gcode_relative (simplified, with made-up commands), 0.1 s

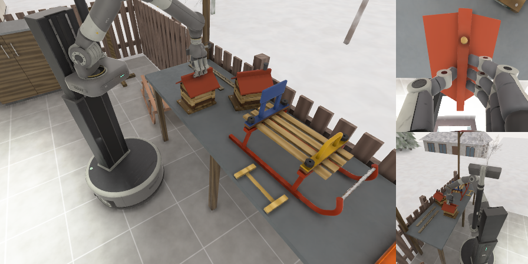R 484 388 227, 3 -1 -100, 86 -51 3, 14, tips 0 -20 175, 30 17 178, 0 18 178, -30 18 178. Base. Camera 1053 -654 867, -35 63 -69, 88 47 -2

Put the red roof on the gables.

G91 G1 X0.0 Y0.0 Z0.0 A0.0 B0.0 C0.0 S20.5
M100 (thumb) 0.0 -1.8 0.0
M100 (index) 0.0 1.5 0.1
M100 (middle) 0.0 1.4 0.1
M100 (ring) 0.0 1.5 0.0
